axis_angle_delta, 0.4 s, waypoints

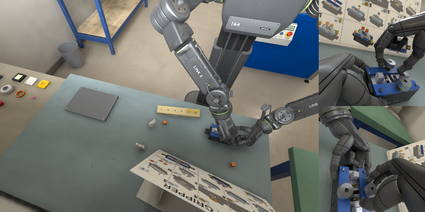R 532 -4 60, -1 -3 -100, 61 79 -3, 27, tips 13 19 105, 20 59 105, 5 59 105, -8 35 54, -18 33 49. L 511 34 30, 0 -85 -53, -100 0 0, 35, tips 13 -7 105, 13 -72 105, 5 -37 52, -8 -36 47, -18 -36 43. Base. Camera 855 -163 677, -52 -17 -84, -30 95 -1

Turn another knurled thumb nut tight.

right position: 0.4 0.2 0.3; rotation: 0.04 -0.01 1.00 31.7; gripper: 2.8; thumb: 0.0 0.0 0.0; index: 0.0 -0.1 0.0; middle: 0.0 0.0 0.0; ring: 0.0 -0.1 0.1; little: 0.0 0.0 0.0
left position: 0.0 0.0 0.0; gripper: 2.0; thumb: 0.1 -1.9 -0.2; index: 0.2 2.0 -0.2; middle: 0.0 0.0 0.0; ring: 0.0 0.0 0.0; little: 0.1 0.1 0.0
base: 0.0 0.0 0.0
